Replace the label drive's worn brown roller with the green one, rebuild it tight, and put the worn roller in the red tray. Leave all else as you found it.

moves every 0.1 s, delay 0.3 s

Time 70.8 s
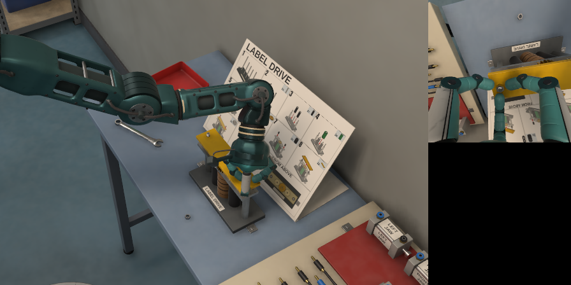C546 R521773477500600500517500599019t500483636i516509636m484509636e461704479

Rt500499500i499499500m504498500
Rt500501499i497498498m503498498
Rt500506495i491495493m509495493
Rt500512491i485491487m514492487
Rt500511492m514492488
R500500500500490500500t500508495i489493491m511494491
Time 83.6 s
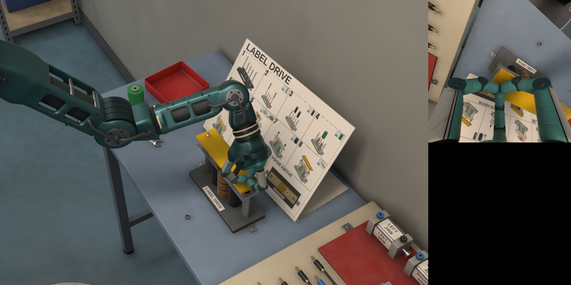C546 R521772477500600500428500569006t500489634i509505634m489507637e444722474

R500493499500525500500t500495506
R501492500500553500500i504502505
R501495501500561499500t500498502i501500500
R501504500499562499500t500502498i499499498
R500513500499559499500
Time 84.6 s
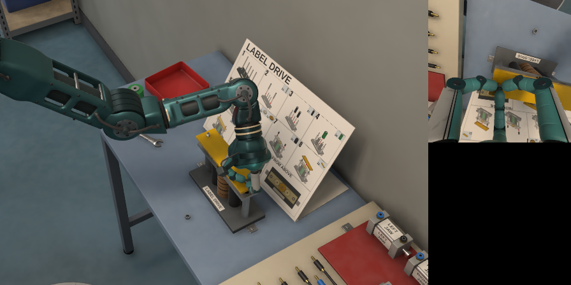C546 R521772477500600500464500593009t500486637i512507637m491505633e450717477

R499507499500440500500i498499499m496502507
R499501499500474499500t500502499i497499499
R499492499500521500500m495503508
R500491499500552500500
R501495501499561499500i500500501m497502503
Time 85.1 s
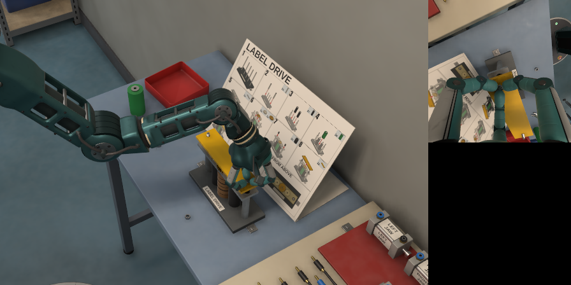C546 R521772478500600500402500518009t500486637i512507637m491505633e440726470

R501504501499562499500t500499500i501500500m501499497
R500513500499560499500m502499496
R500513499499526500500
R500510500500478501500t500499502
R499509501501447501500t500498503i502501503
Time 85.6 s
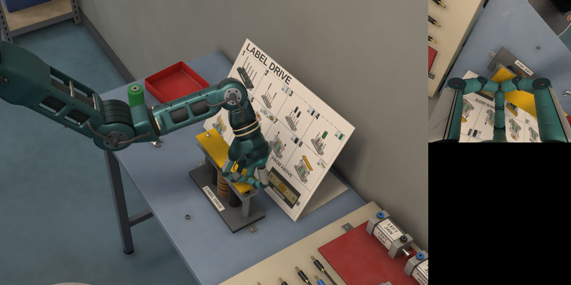C546 R521771477500600500456500590009t500488636i510506636m487507639e451716477

R499508500500438500500t500497504i502501504m501499500
R499508500500438500500t500497505
R500508500500439500500t500496505i503502505
R500503500500469500500i504502505m501499499
R500494500500516500500t500495506i504503506
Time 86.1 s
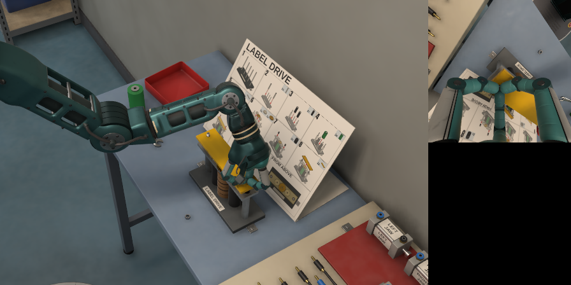C546 R521772477500600500417500555007t500489633i509505634m488507637e442724472

R500492500500550500500i505503505
R502494500500561499500i502501501
R501503500500562499500t500501498i499499498
R500513500499561499500t500502497i498499497
R500514500499531500500t500502497i498499498
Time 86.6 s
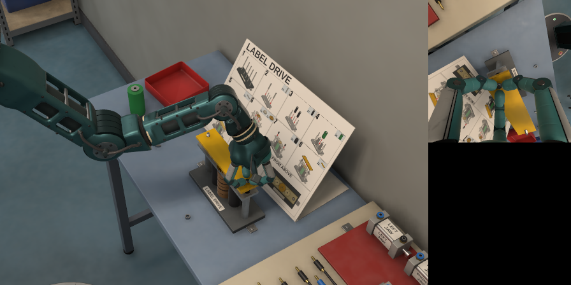C546 R521769477499600500420499561012t500485639i513508639m489506636e445722474

R500509500499483500500
R499508500500449501500t500501499m497502504
R498507499500438501500i498499499m496502505
R499507499500437500500m495503507
R499507499500438500500t500501500
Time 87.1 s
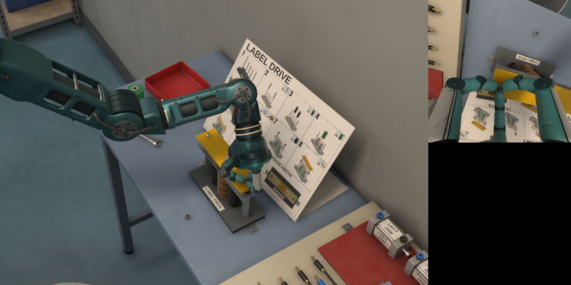C546 R521772478501600500450500587009t500486637i513507637m492505632e447719476

R499502499500465499500i497498499m494503508
R499493499500512500500t500502500m494504509
R500491500500547500500m494504508
R501494501500560499500i500500501m495503505
R501497501499549499500t500499500i501501501m501499498
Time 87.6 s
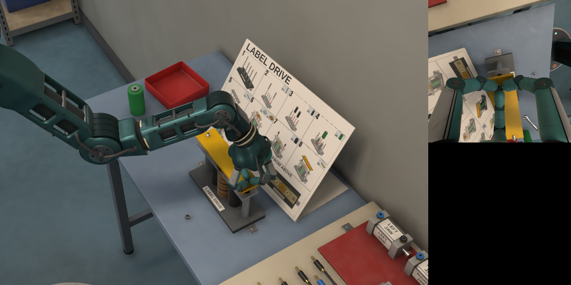C546 R521771477500600500402500522008t500487637i511506636m490506635e441725471

R500498500499525499500t500499500m503498496
Rm504498496
Rm502499497
R501499500500500500500
hold
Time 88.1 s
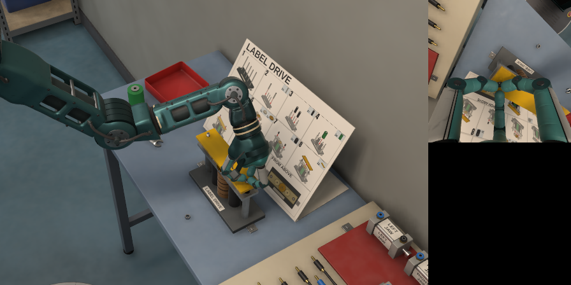C546 R521769477500600500442500582010t500487636i511506637m487507638e447720476

hold
hold
R499510500500524500500
R499517500500541500500
R501513500500511500500
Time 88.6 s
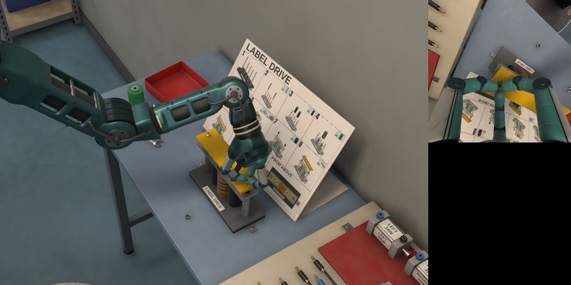C546 R521769477500600500443500582009t500487636i511506637m489507636e447719476

R500509500500467501500m499501503
R499508500500443501500
R498507500500438501500m497502506
R498507499500438500500i498499499m496503507
R499505499499444500500m495503508
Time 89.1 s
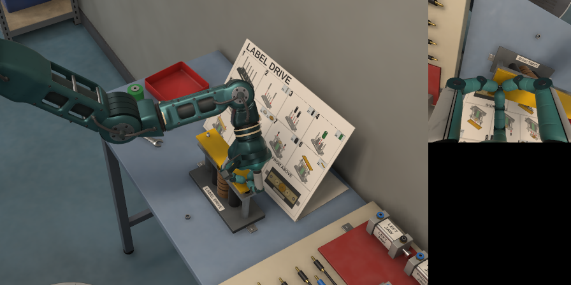C546 R521772478500600501443500582008t500487636i512507637m492505632e446721475

R499498498499483500500m494503508
R499491498500529500500i498499499m493504508
R500491500500555500500m493504507
R501496501499561499500m497502502
R501506501499562500500m502499497
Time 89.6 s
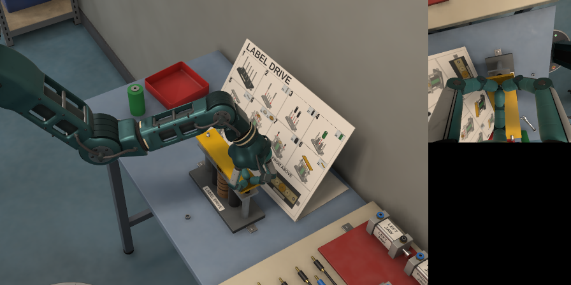C546 R521771477499600500404499528008t500487637i511506636m490506637e441725471

R500515500499557500500i501500500m504498496
R500512499499518500500
R500507500500471500500m502499498
R499504500500444500500
R499503500500437500500
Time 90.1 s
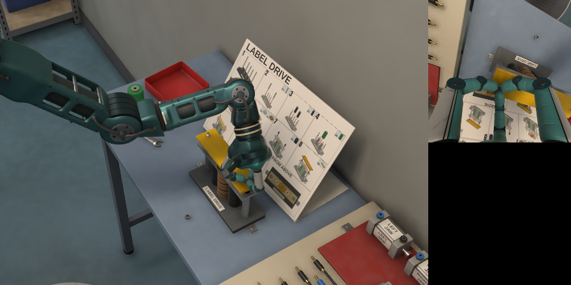C546 R521772477500600500473500596011t500487636i512507636m488507638e452715477

R499503500500437500500i498499500
R500502500500442499500
R500495499500479499500i498499501
R500487499500525499500
R501486500500553499500
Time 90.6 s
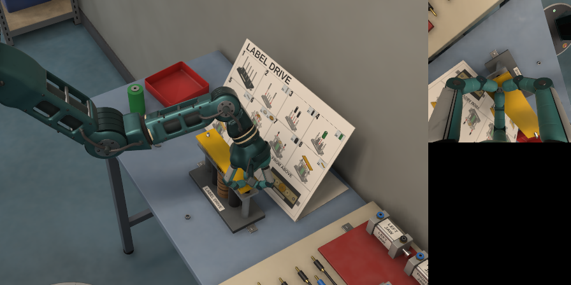C546 R521773477499600500405499532010t500487636i512507636m488507636e440726470

R500493501500561499500i500500499m502499499
R500505501500562500500m501500500
R501515500499559500500
R502514499499522500500
R500510500500474500500
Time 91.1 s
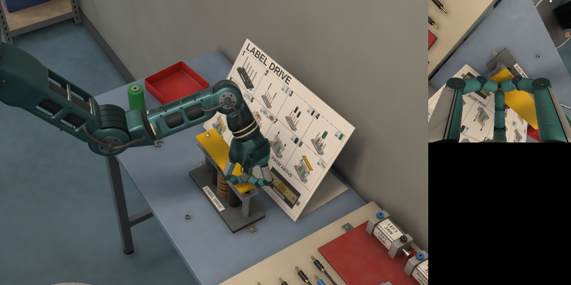C546 R521769477500600501439499579008t500487637i510506637m489506636e448719476

R499509501500445501500t500498503m497502503
R499509500500438501500t500497504
R499509500500438501500m496502504
R499508500500440500500t500496505m496502505
R499502500500474500500m496503505
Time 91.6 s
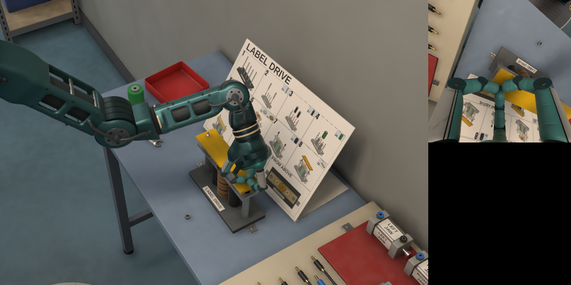C546 R521771477500600500429500570006t500489634i512507636m491505634e444722474

R499493500500521500500t500495506i499499501m495503506
R500492500500552500500
R502495501500561499500m498501501
R501504501499562499500t500501498i500500499m501499498
R500513500499560500500t500502497m502499497
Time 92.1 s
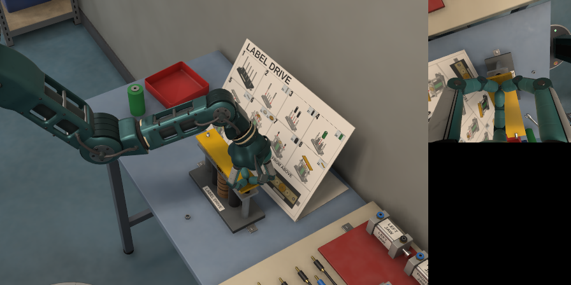C546 R521770477499600500410499543011t500486638i511506637m487507639e443724473

R500513499499526500500m502499498
R501509500500478500500t500501499i502501503
R500507500500447500500i503502505
R500506500500438500500i504502506m501499499
R500506500500438500500i505503507m502499499
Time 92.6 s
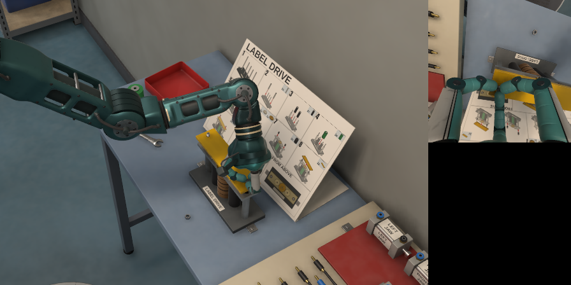C546 R521772477500600500466500594008t500487637i509505632m488507637e450717477

R501506500501439500500t500501499i505503508
R501501500501469499500i506503508
R500492500500516499500t500502499i507504509
R500490500500549500500i507504508m502499499
R502493501500561499500t500501500i503502503
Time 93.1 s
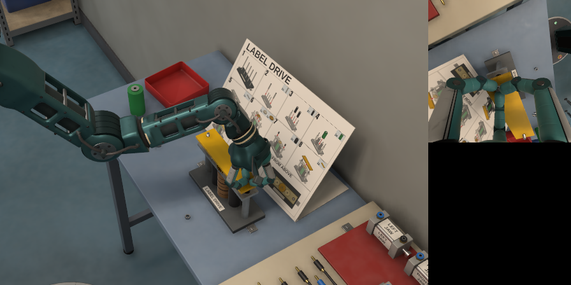C546 R521772477499600500402499519008t500486637i508505633m488507637e440726470

R501503501500562499500i498499497m500500501
R501513501500561500500i497498496m499500501
R501514499499531500500t500499500
R500510500499483500500i498499498
R499509500500449501500t500497503m497502503
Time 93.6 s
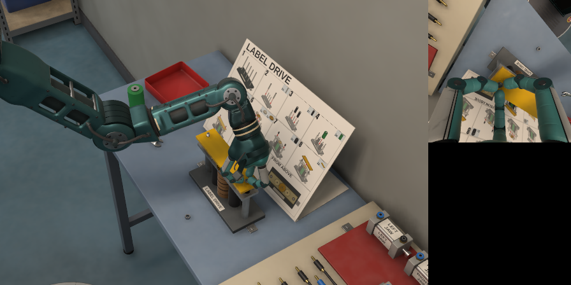C546 R521771477500600501454499589010t500488636i513508639m490506636e451716477

R499508500500438501500t500497504
R499508500500437500500t500496505m496502504
R499508500500438500500i498499499m496503505
R499503499500466500500t500495506m495503505
R499495499500512500500m495503506
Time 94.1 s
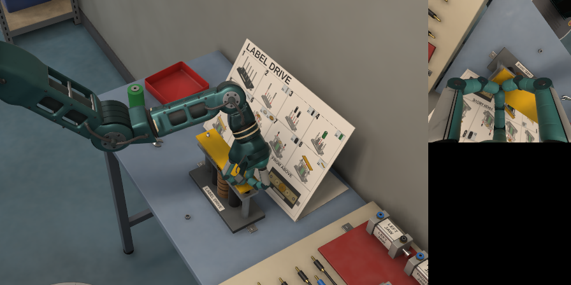C546 R521771477500600500418500557006t500489633i512507637m491505634e442724473

R500492500500547500500t500495505m495503505
R501494501500560499500t500496503i501500500m498501502
R502496501500548499500t500501498m501499498
R501498500499525499500t500503497m503499497
hold
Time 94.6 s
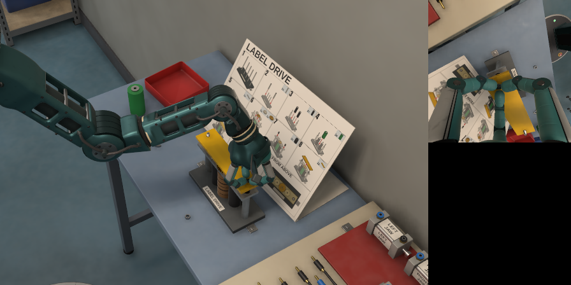C546 R521769477499600500419499559012t500485639i510506636m486508639e444722474

hold
hold
R500509501501524500500
R500517501501541500500
R501513501500511500500
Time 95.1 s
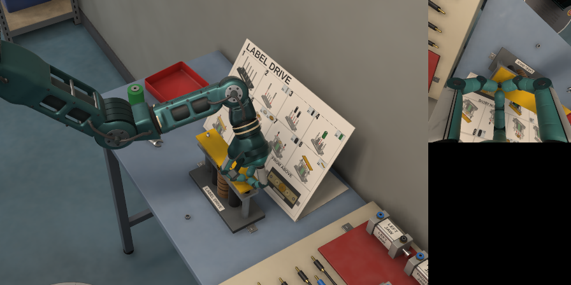C546 R521769477500600499443501582010t500487637i511507636m489507637e447719476

R500508500500467501500
R499507499500443501500i499499500m497502505
R498507499499438500500m496502506
R499507499499438500500i498499500m496503507
R499506499500444500500m495503507
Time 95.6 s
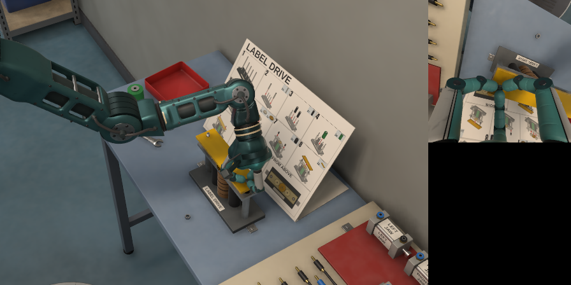C546 R521772478500600501443499582008t500487636i512507637m492505632e446720475

R499499498500483500500t500501500i498499500m494503508
R499491498500529500500m494504508
R500491500500555500500
R501496501499561499500m497502502
R501506501499562500500m502499497
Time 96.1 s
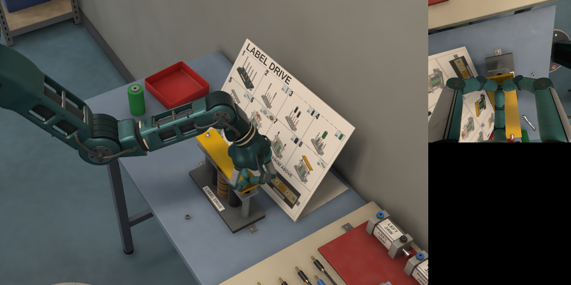C546 R521770477499600500404499528008t500487637i511506637m490506636e441725471

R500514500499557500500i501500500m503498496
R500512499499518500500
R499510500500471500500t500498502
R499509500500444501500t500497503
R499509500500437501500i503502504
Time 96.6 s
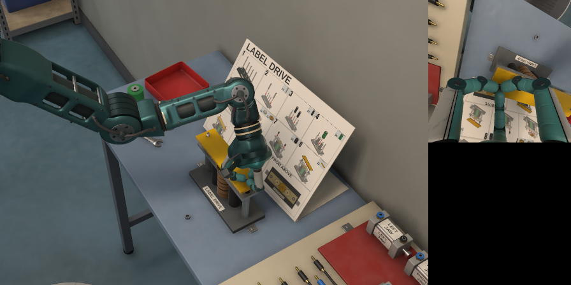C546 R521771477501600500473500596007t500489634i509505634m488507638e452715477

R499508500500436500500t500496505
R500507500500442500500i504502505
R500500499500482500500t500495506i505503506
R500492499500528500500
R500492500500554500500t500495505
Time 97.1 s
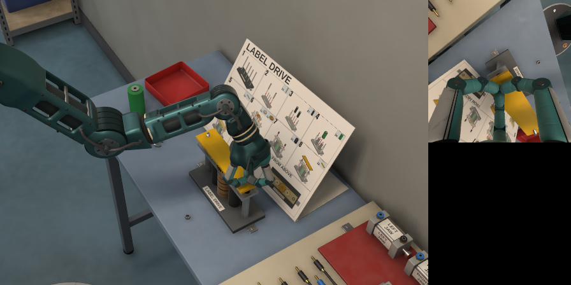C546 R521771477500600500405500531006t500489633i509505634m488507637e440725470

R501496501500561499500t500498502i500500499
R501506501499562499500t500502498i498499498
R501514500499557500500t500503497
R500512499499517500500
R500506500500471500500i499499499
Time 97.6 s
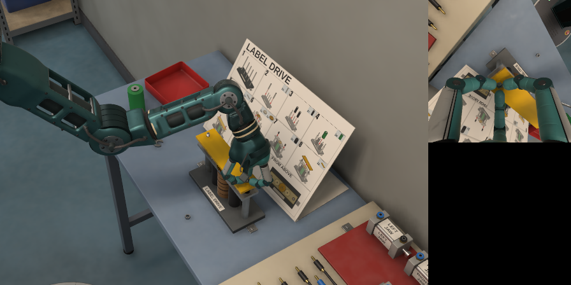C546 R521769477500600501441499580013t500484640i513508638m489507637e448718476

R499503500500444500500t500501499
R499503500500437500500t500501499
R499503500500436499500i498499499
R500501500500442499500m501499499
R500494499500482499500t500502499
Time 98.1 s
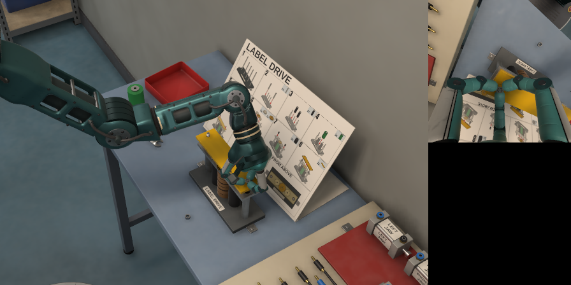C546 R521773477499600500428499569011t500486637i512507637m488507637e444723474

R500486499500528499500
R501486500500555499500
R500494501500561499500t500501500
R501506501500562500500t500499500i501500500
R501515500499557500500t500499501
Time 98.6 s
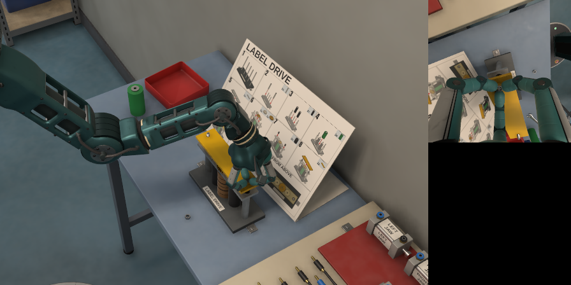C546 R521769477500600500412500547008t500488636i511506636m489507636e443723473

R501513499499517500500m500500501
R499510500500471501500i501501502
R498509500500444501500t500498503m498501503
R498509500500437501500i502501503
R499509500500436501500t500497504i502501504m497502504
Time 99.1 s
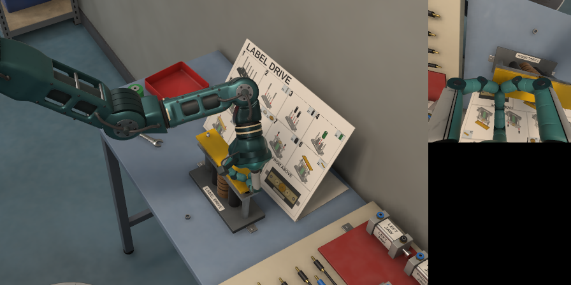C546 R521771477501600500463500593006t500489634i510506634m491505634e449717477

R499508500500442500500i503502504
R499501499500482499500t500496505i503502505
R499493499500528500500m496502505
R501493500500554500500t500496504m496502503
R502496501500561499500t500499501i500500499m499500500
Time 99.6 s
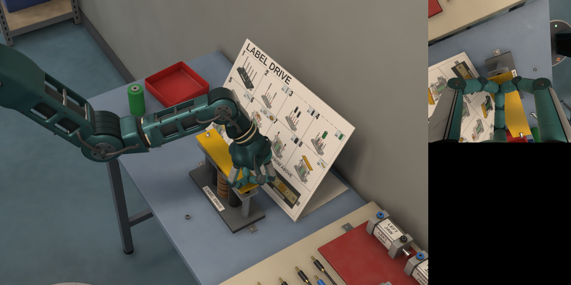C546 R521771477500600500402500518005t500489635i509505635m491505635e440726470

R501506501500562500500t500501498m501499498
R500514500499557500500i499499498
R500512499499517500500t500502498
R500506500500470500500
R500502500500444500500i499499499m501499499
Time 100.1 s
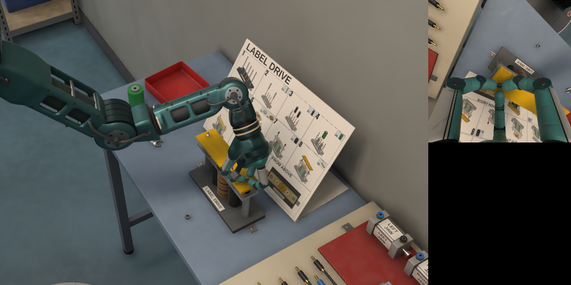C546 R521771477500600501460499592011t500486638i512507638m488507638e452715477

R499502500500438499500t500501499
R500502500500437499500
R500501500500442499500t500502499i498499499
R500493500500482499500m502499499
R500485500500528499500
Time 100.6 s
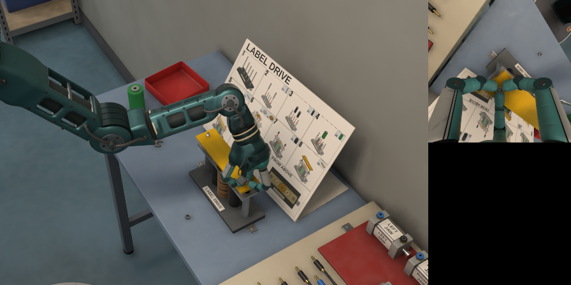C546 R521773477499600500414499551011t500486637i512507637m488507637e441725472

R501486500500554499500
R500494501500558499500
R501498500500540499500t500499500i501500500m499500500
R501499499500517500500
hold
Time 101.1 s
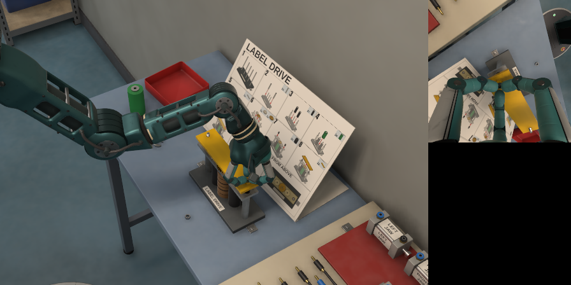C546 R521769477500600500424500565007t500488636i510506636m490506636e445721475

R500500500
hold
R500501501500502500500
R500508501500522500500
R500516500500540500500
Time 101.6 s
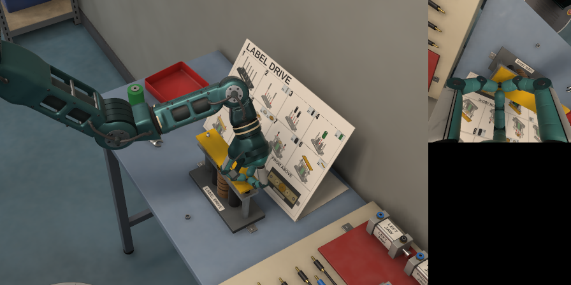C546 R521768477500600500443500582009t500487636i511506636m489506636e447719476

R501513500499513500500
R500508500499470501500m499501503
R499507500500444501500
R498507499500438501500t500501501i498499500m496502506
R498507499500437500500m496502507
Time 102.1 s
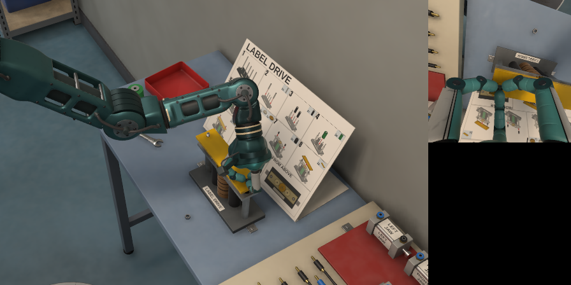C546 R521771478501600500462500593009t500487636i512507636m491505632e449717477

R499506499500442500500m495503507
R499499498500481500500i498499500m495503508
R499491498500528500500i497498500m494503508
R500491500500555500500i499499500
R501496501499561500500m497502502
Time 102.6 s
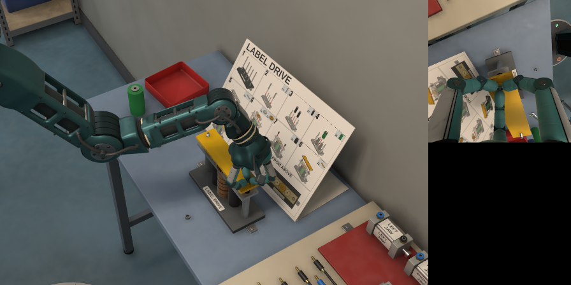C546 R521771478500600500402500518008t500487637i512507637m491505634e440725470

R501506501499562500500m502499497
R500513500499557500500m503498496
R500511499499517500500i501501500
R499509500499470500500t500498501
R499508500500444501500t500497502
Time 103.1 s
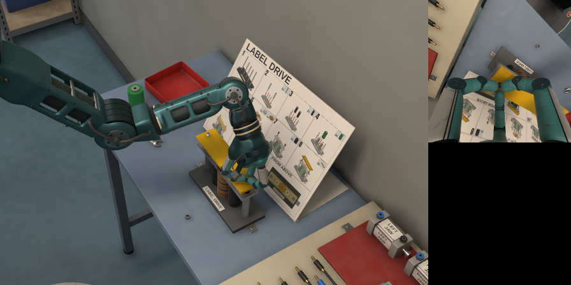C546 R521770478500600501460499591009t500488636i510506636m487508639e452715477

R499508500500438501500t500496503i503502503
R499507500500437500500t500496504i504502504
R500506499500442499500t500496505
R500499499500481499500t500496505i505503505
R500492499500528500500t500495506
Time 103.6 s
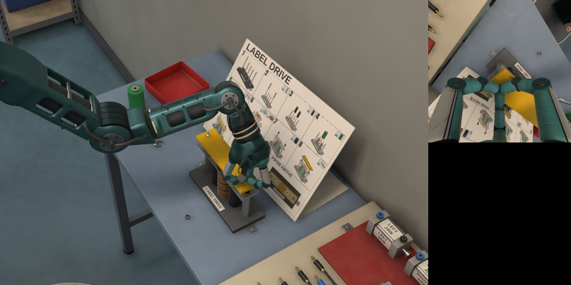C546 R521771477499600500414500551006t500489633i509505634m489507637e442724472

R501492500500555500500i504502504
R502496501500561499500t500499501i499500500
R501506501500562499500t500502498i498499498
R500513500499557500500
R500511499499517500500t500502498
